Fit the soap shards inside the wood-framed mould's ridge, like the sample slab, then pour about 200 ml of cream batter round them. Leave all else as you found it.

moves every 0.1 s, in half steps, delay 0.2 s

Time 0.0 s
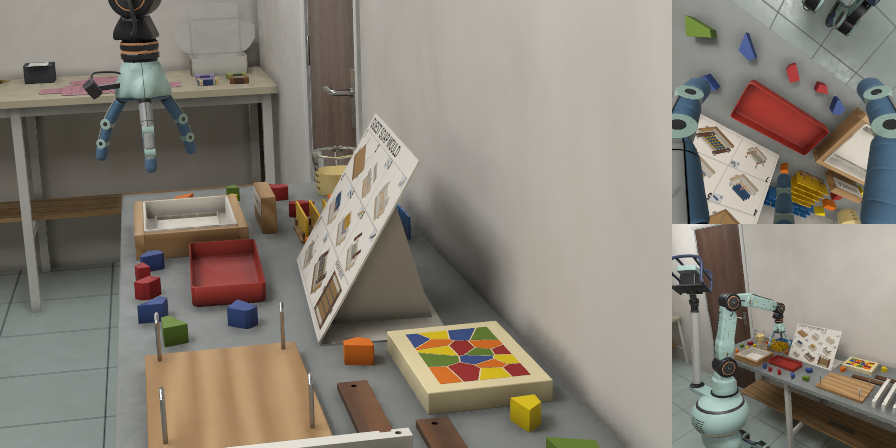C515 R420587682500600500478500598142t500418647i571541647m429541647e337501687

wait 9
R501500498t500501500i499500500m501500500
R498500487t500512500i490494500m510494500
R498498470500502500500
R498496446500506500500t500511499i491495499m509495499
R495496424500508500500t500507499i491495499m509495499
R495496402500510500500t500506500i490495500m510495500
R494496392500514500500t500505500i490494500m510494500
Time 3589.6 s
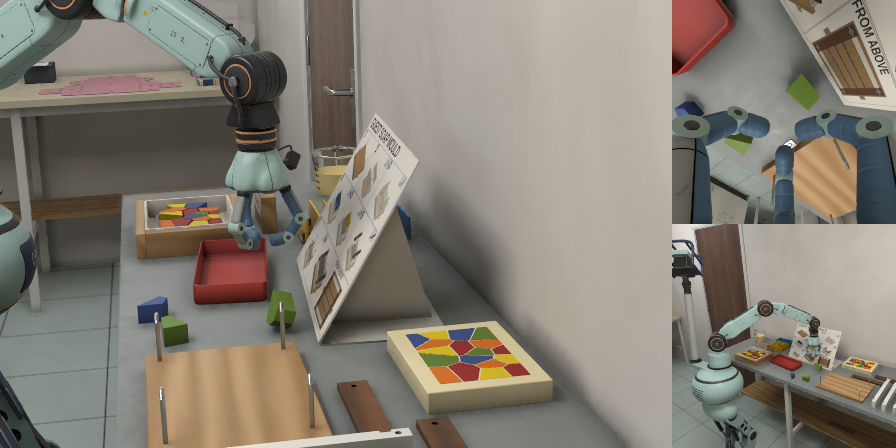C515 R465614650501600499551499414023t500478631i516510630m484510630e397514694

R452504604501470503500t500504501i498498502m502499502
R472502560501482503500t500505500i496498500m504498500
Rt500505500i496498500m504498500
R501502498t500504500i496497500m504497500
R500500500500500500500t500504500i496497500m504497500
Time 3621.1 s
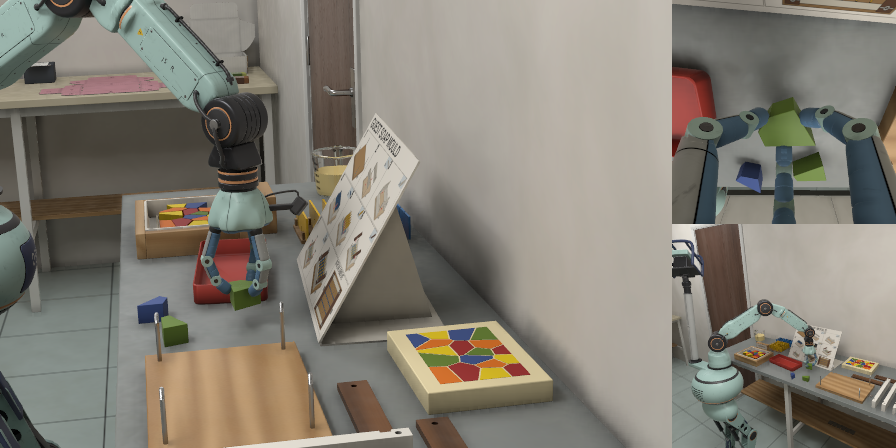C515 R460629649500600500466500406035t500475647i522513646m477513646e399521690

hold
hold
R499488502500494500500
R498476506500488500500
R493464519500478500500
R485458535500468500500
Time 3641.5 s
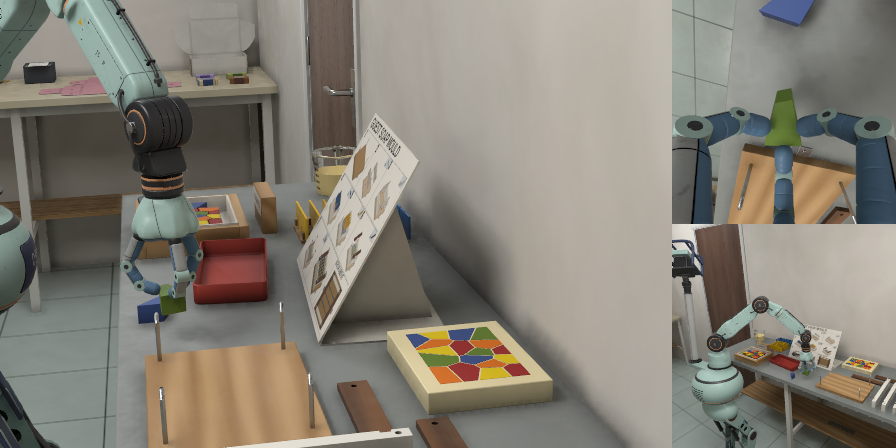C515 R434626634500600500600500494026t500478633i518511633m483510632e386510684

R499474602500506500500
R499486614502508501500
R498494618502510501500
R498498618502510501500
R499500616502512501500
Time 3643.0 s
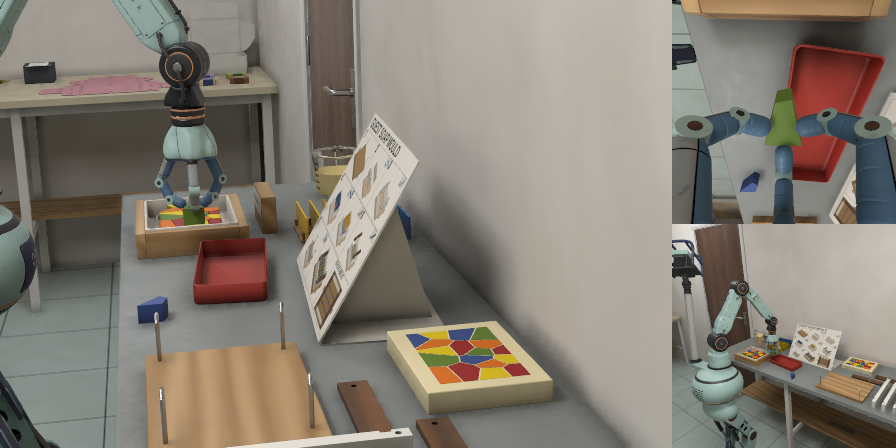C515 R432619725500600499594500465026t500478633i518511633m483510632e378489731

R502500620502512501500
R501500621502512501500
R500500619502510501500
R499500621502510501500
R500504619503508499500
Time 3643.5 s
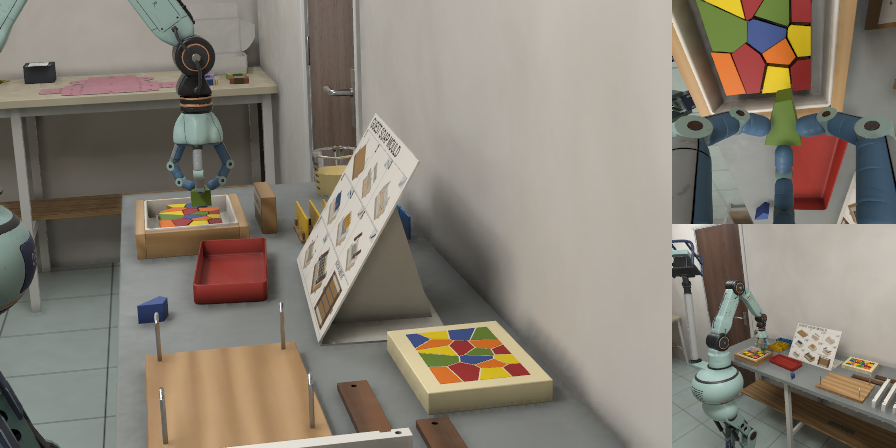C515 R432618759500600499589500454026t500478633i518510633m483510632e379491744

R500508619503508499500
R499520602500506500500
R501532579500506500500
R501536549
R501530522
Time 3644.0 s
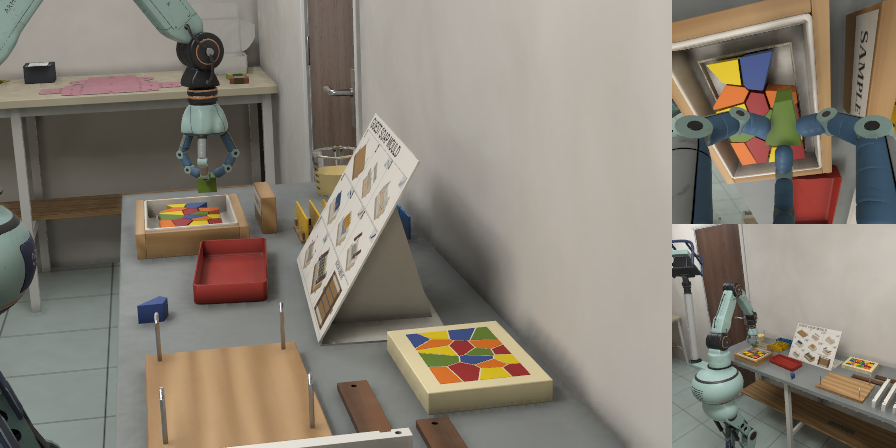C515 R431622789500600499585499448026t500478633i518510633m483510632e382498759

R500518506
R500506500
hold
hold
R499506497503502499500
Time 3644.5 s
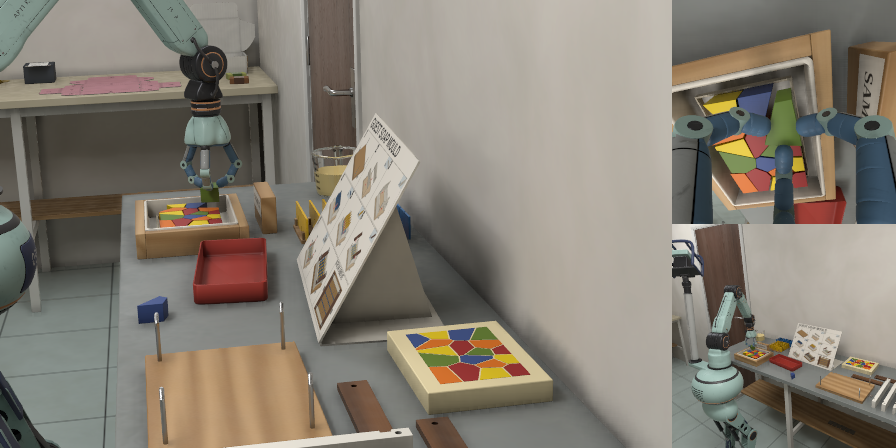C515 R432627794500600500585500447026t500478633i518510633m483510632e384500761

R499510497503504499500
R499512497503502499500
R500516500t500505497i494495496m502498499
R500516500
R499516497
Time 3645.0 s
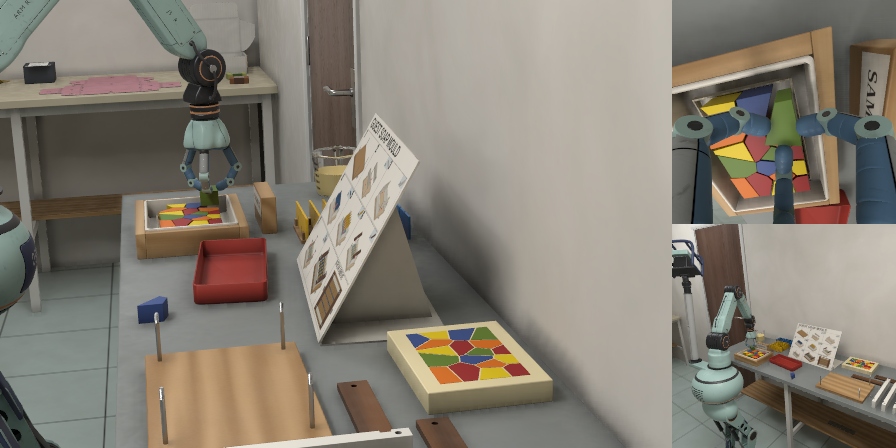C515 R431629793501600501584500446026t500478633i518510633m483510632e385501761

R499516496
R499516497
R498512499
R498508499
R499506497
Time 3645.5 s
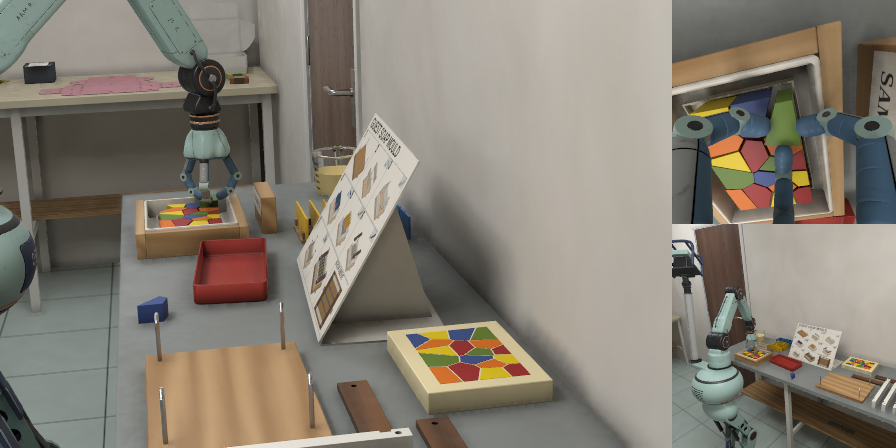C515 R431634793501600502584500446026t500478633i518511633m483510633e387503762

R501506498
R500506500
R499504502t500504498i496496497
Rt500501499i499499499m501500500
Rt500499500i501501500m499501500
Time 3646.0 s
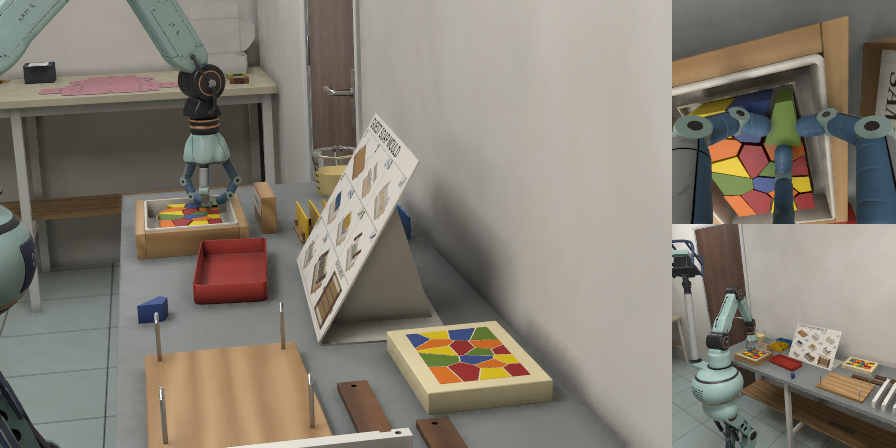C515 R431635792501600502584500446026t500478633i518511633m483510633e388504763

Rt500497500i503502500m497502500
hold
hold
Ri502501500
R502496501
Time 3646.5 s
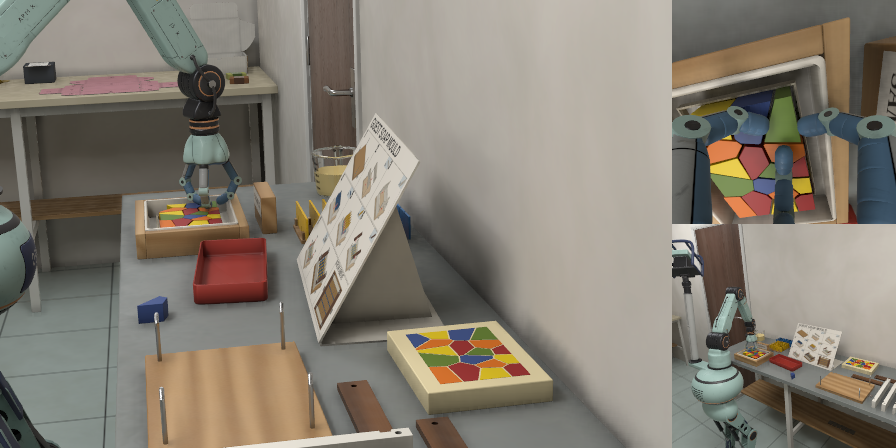C515 R431636793501600502584500446030t500476633i520512633m481511633e388504763

R502488501i502501500
R500478500t500501500i501500500
R500470500i500499500
R500466500i499499500
R500468500
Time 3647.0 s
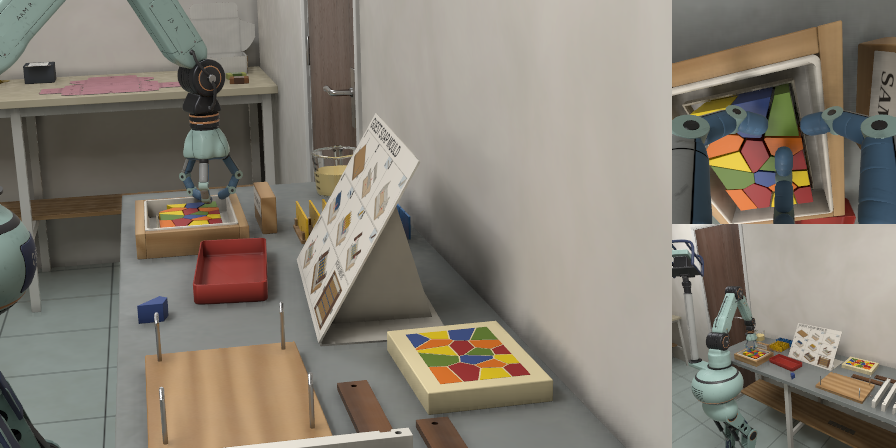C515 R431632793501600502584500446033t500475633i522513633m480512633e387503762

R500480500
hold
hold
hold
R500496487m499501500
R499492472
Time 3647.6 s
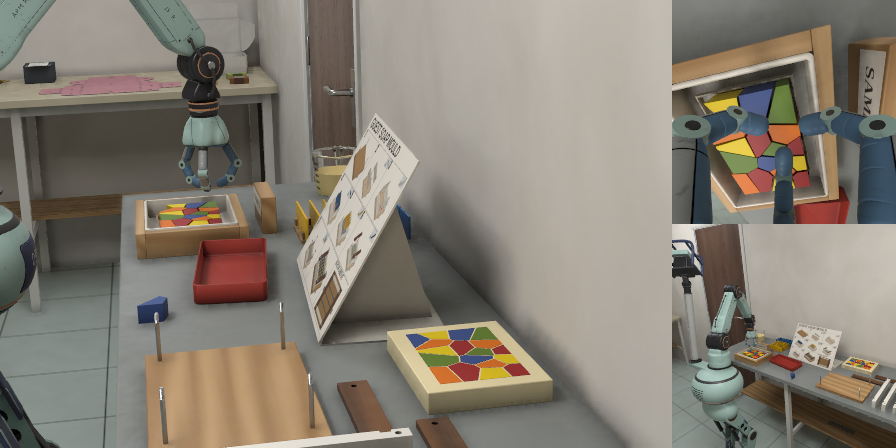C515 R431627793501600502584500446032t500476633i521512633m480512633e384499760

R497492448500502500500
R495496424
R495500401500502500500
R494500387499502502500
R494498385497504501500
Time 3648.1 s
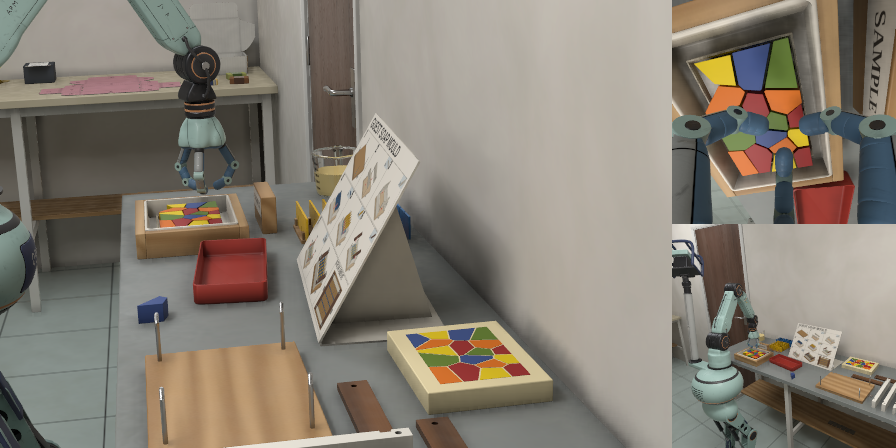C515 R430626776501600502583500445032t500476633i521512633m479512633e382495752

R494500385498504499500
R494500385498504499500
R494500385497504501500
R494500385497504501500
R493500383497504501500
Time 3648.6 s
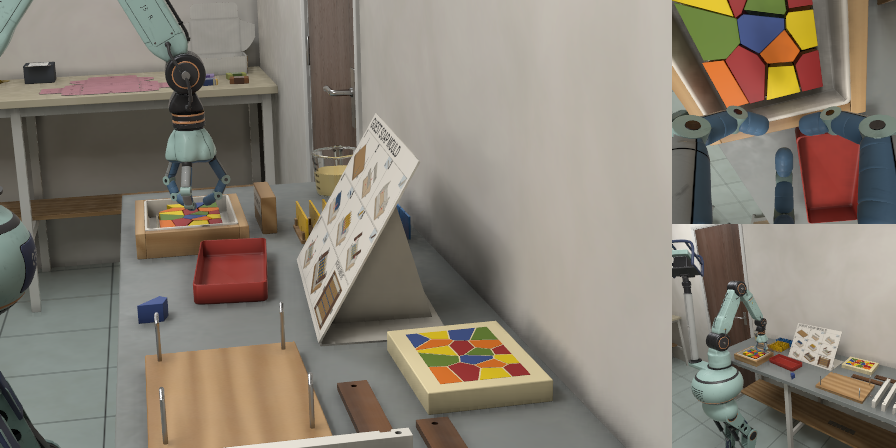C515 R429625747501600502581500442032t500476633i521512633m479512633e381492740

R494500385498504499500
R495500383498504499500
R493500383497506501500
R494500385
R494500385497504501500
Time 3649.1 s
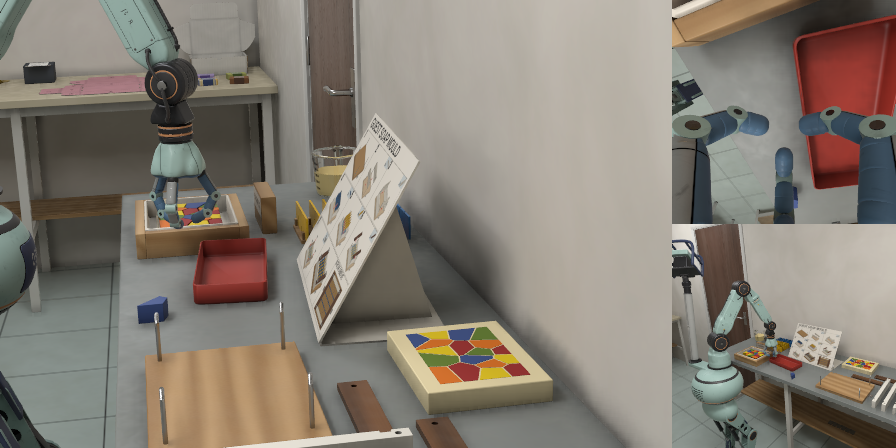C515 R427625712501600501579500438032t500476633i521512633m479512633e381491722

R494500385497504501500
R496500382497504501500
R496502386498504499500
R496506388498504499500
R495510390
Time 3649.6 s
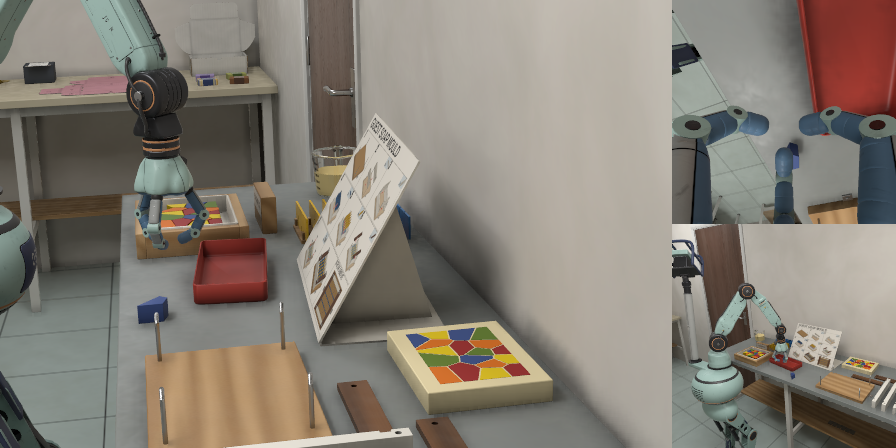C515 R426625680500600501576500436032t500476633i521512633m479512633e381494707

R495522409497502501500
R495534430
R499536461
R500530483
R499516496
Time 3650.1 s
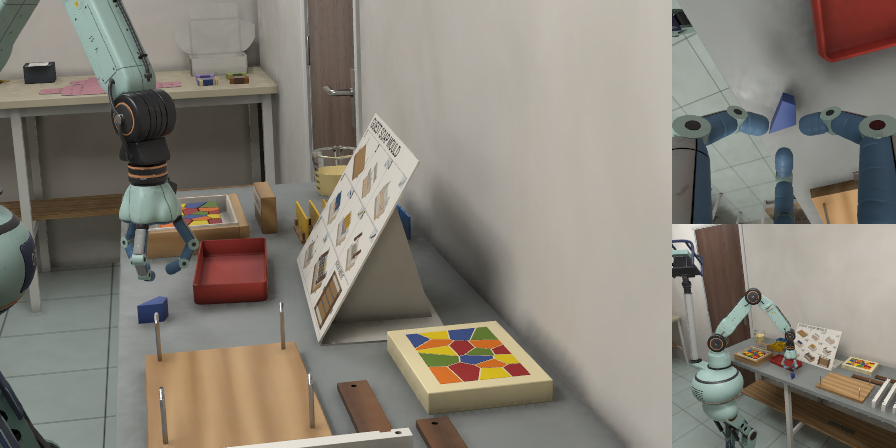C515 R425631659500600500575500434032t500476633i521512633m479512633e384501695

hold
hold
R501508498500502500500
R501516496
R501520496
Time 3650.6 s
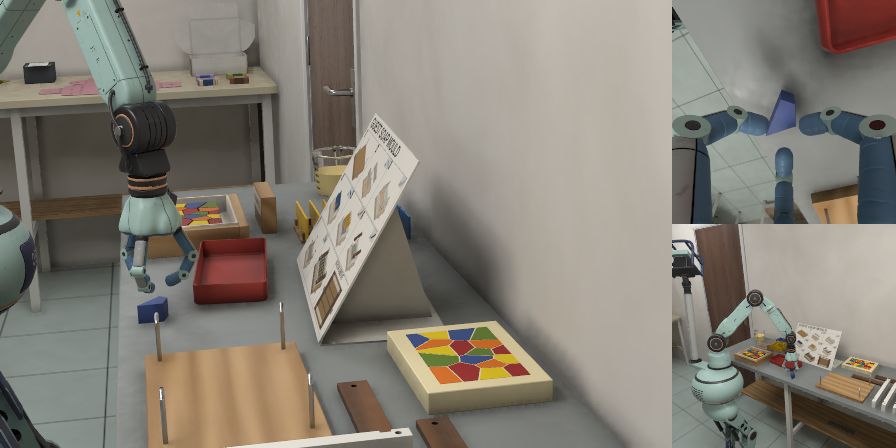C515 R425635657500600500575500434032t500476633i521512633m479512633e386504693

R500520500
R499518502
R500514500
R500512500
R500508500
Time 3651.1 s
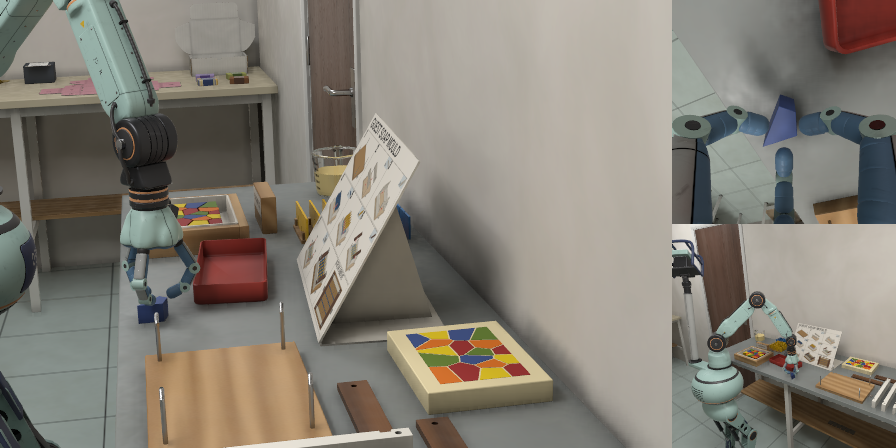C515 R425640657500600500575500434032t500476633i521512633m479512633e388507691

R500504500
hold
Rt500505500i495497500m504497500
hold
Rt500505500m504497500
Rt500504499i495497499m505497499
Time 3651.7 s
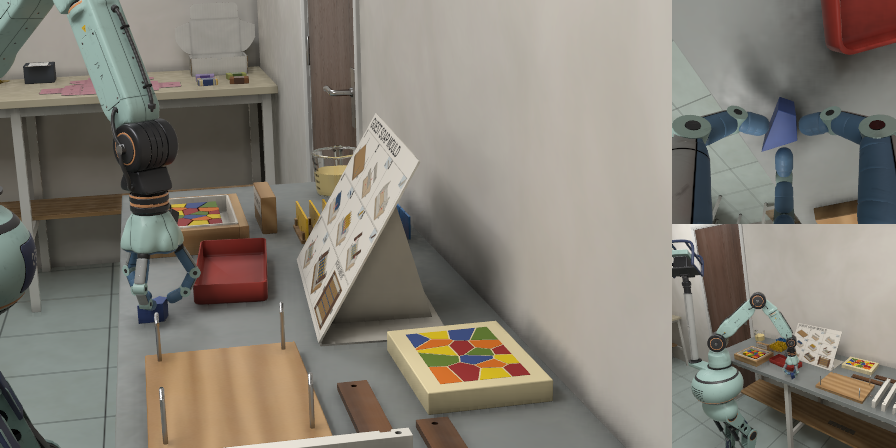C515 R425641657500600500575500434028t500478633i519511633m480511633e388508690

Rt500500499i498499499m501500499
Rt500502497i495497496m504498497
Rt500503497i494496495m506497496
Rm505497497
Ri495496497m504497498
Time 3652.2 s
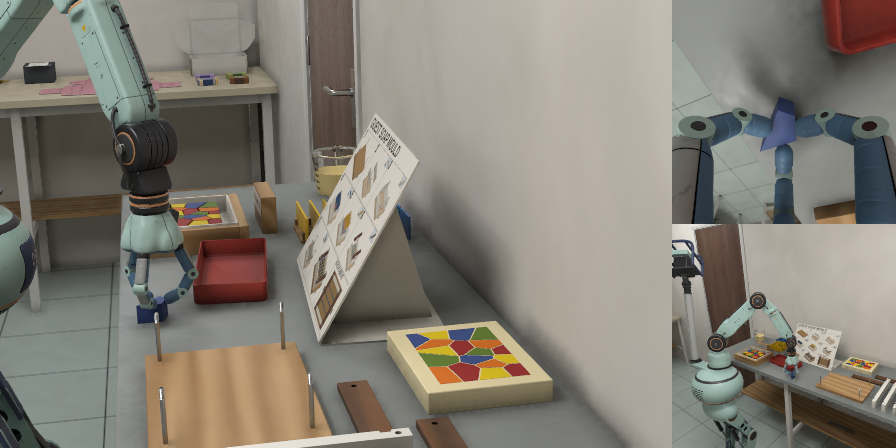C515 R425641657500600500575500434024t500479633i516510633m483510632e388508690

R500496500i496496497
R500492500
R500486500
R500480500
R500472500
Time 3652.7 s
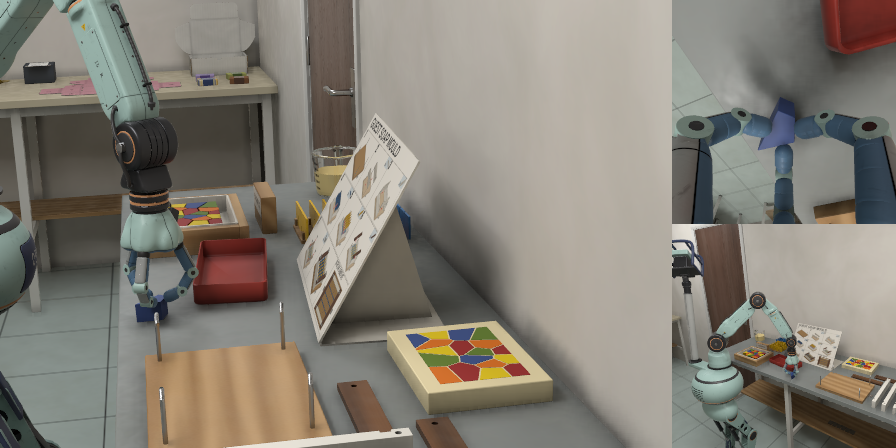C515 R425640657500600500575500434023t500479633i516510633m483510632e388507691

R500468500
R500468500
R500474500
R502484501
hold
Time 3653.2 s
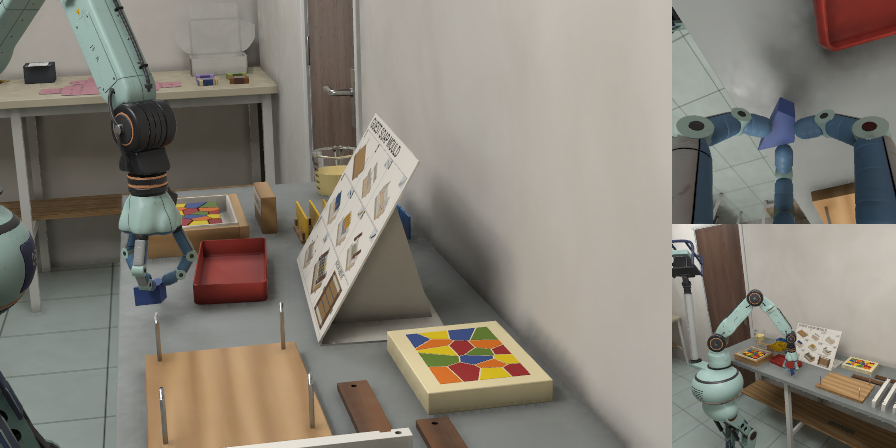C515 R425632657500600500575500434023t500479633i516510633m483510632e384502694

Ri497495497m504497497
R500500500
R500496500
R500486500
R499472504500498500500
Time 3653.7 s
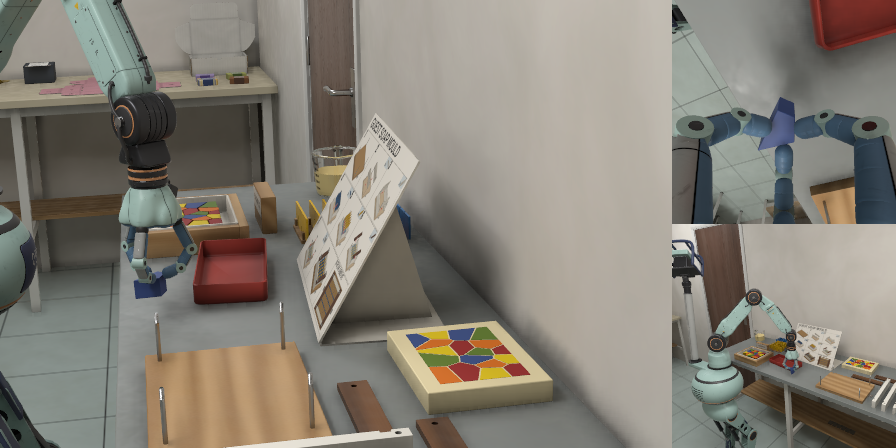C515 R425630657500600500575500434023t500479633i516509633m483510632e384502694

R498456516500494500500
R497444531500492500500
R492446550500492500500
R490456569500490500500
R489468590502486501500i497495498m503497498
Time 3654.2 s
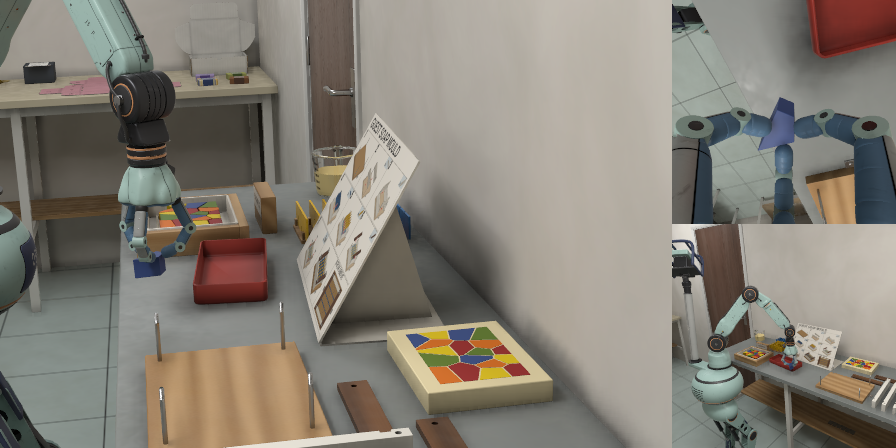C515 R424620662500600499578500437023t500479633i516509633m483510632e378494702

R487478606502484501500
R487490612499482502500
R487498614499480502500
R486504616502480501500
R486504616502480501500
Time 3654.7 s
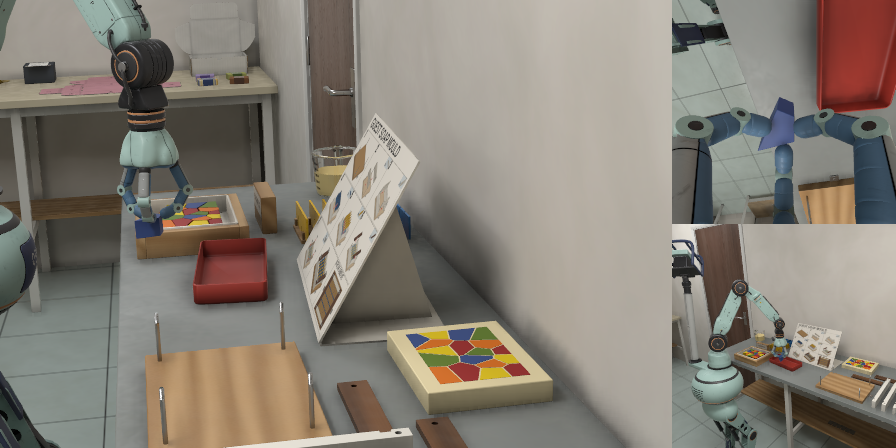C515 R421614689500600499586500449023t500479633i516509633m483509632e370486717

R487504614500478500500
R487504614502478501500m502496498
R487506614502478501500
R486506616502476501500
R486504616501476503500
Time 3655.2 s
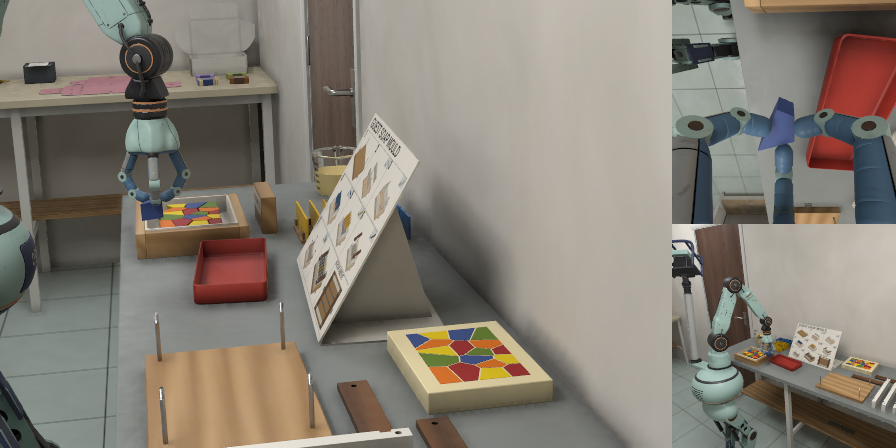C515 R416615721500600498595500467023t500478633i516509633m483509632e366483730

R485504618501478503500
R487506619502478501500
R488506617502480501500
R488506617502480501500
R486506616502482501500
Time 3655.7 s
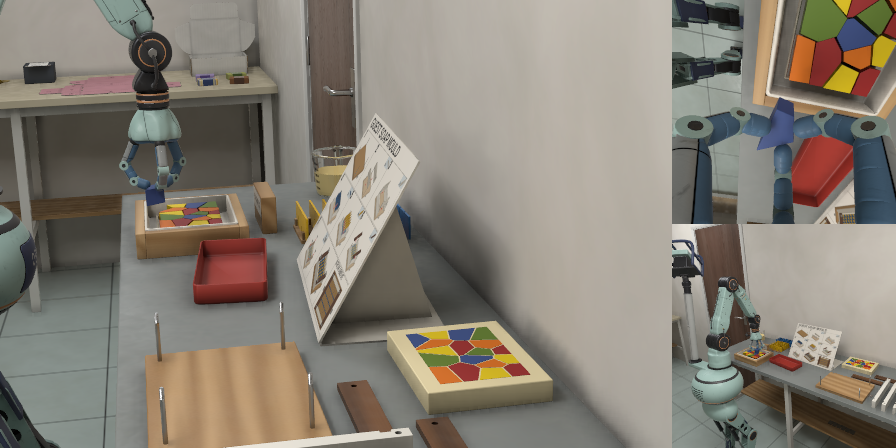C515 R412616752499600497599500488023t500478633i516509633m483509632e365483741

R485510618501482503500
R487514614501484503500
R490526598502488501500
R492538576502492501500
R496540547502494501500
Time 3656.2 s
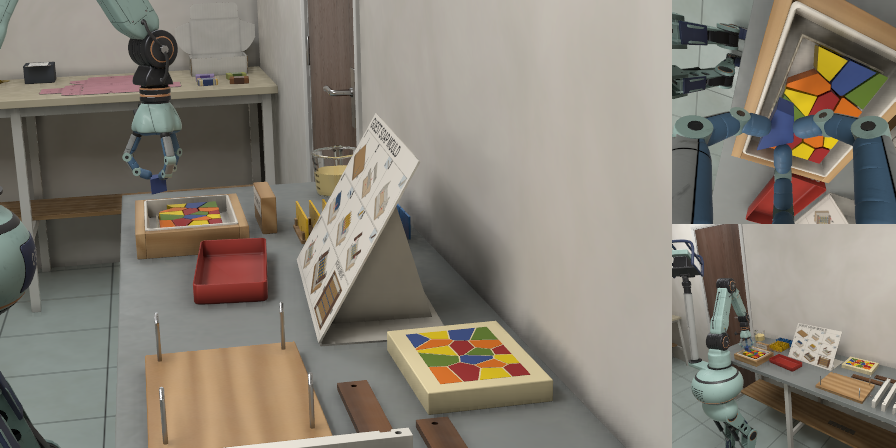C515 R408619783499600496600501505023t500478633i516509633m483509632e369488755

R499532521502496501500
R501518504
hold
R500500500
hold
